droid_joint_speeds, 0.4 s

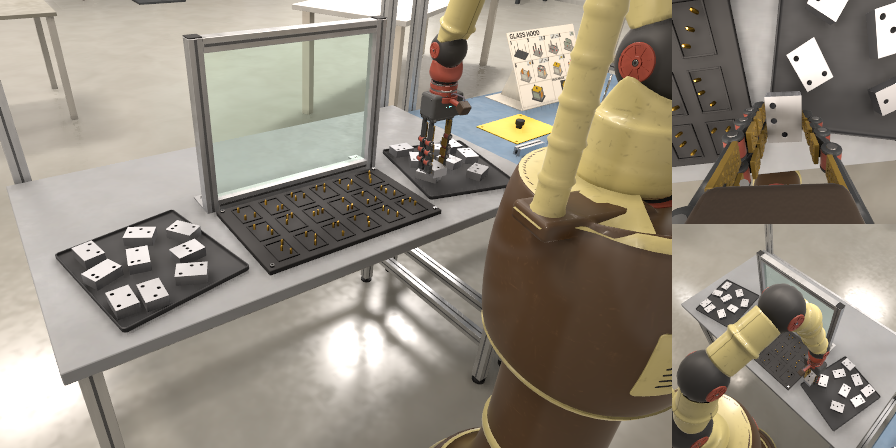R joints -7 28 32 100 -2 20 -3, 529 58 88, -1 -1 -100, 20 -98 1, 41. Torso joints 358. Base. Camera -526 680 648, 80 -28 -54, -31 -95 4

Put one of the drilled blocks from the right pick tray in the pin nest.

[-0.40, 0.09, -0.03, -0.13, 0.04, 0.08, 0.23, 0.76, 0.000, 0.000, 0.000, 0.000]
